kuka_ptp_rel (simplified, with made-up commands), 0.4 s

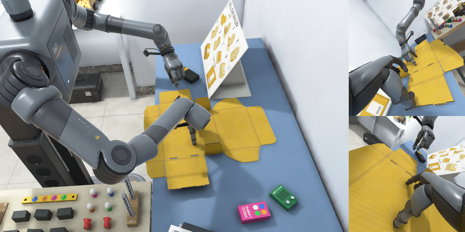R joints 43 38 -67 91 81 -46 -42, 503 -12 15, 0 1 -100, 3 100 1, 68, tips 17 -11 122, 29 103 124, 6 44 75, -13 40 67. L joints -6 54 -13 106 108 -52 -74, 451 229 69, 16 -38 -91, -33 85 -41, 38, tips 17 -9 114, 27 -83 116, 6 -44 75, -13 -40 67. Torso joints 760. Base. Camera 456 -792 932, -2 69 -72, 100 -5 -8

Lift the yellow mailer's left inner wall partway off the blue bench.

R: PTP_REL {A1 0.00, A2 0.01, A3 -0.02, A4 0.06, A5 -0.07, A6 0.01, A7 0.08}
R: GRIP(53.8)
L: PTP_REL {A1 0.01, A2 -1.00, A3 0.15, A4 -2.77, A5 0.92, A6 -1.55, A7 -3.34}
L: GRIP(37.3)
